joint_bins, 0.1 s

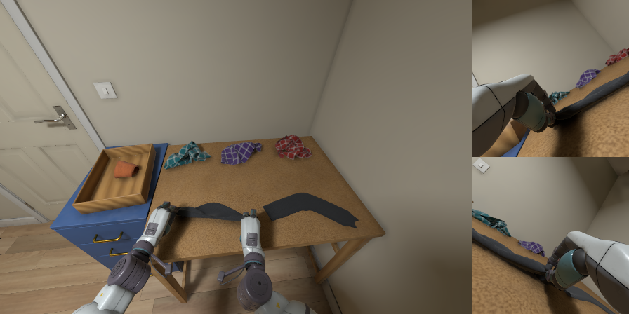R joints 2 21 -37 122 -68 -55 75, 525 -97 842, 71 -15 -69, 68 -12 72, 0, tips 21 53 151, 29 69 154, 6 66 152. L joints -1 31 -13 119 -30 -16 54, 588 212 842, 70 -13 -70, -68 15 -72, 0, tips 21 -53 151, 29 -69 154, 6 -65 153. Torso joints 523. Base. Head -6 41. Camera 166 -8 1506, 75 -8 -66, -10 -99 0

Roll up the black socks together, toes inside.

126 128 127 129 126 128 128 0 128 128 128 128 128 128 128 128 128 125 127 129 130 127 129 128 0 128 128 128 128 128 128 128 128 128 128 128 128 128 128 128
